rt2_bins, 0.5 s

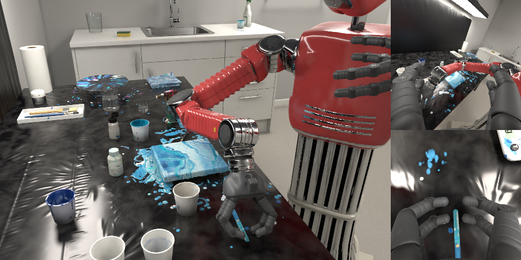R 610 -91 21, 39 33 -86, 64 -77 0, 23, tips 18 -20 130, 18 20 130, -18 20 130, -18 -20 130. L 473 35 401, -7 -98 -16, -97 3 25, 126, tips 18 74 147, 18 -74 147, -18 -74 147, -18 74 147. Camera 1158 91 560, -78 -45 -43, -50 86 0

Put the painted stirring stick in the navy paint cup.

0 127 128 123 128 128 128 207 128 128 128 128 128 128 128 128 128 128 128 128 128 128 128 128 128 128 0 128 128 128 128 128 128 128 128 128 128 128 128
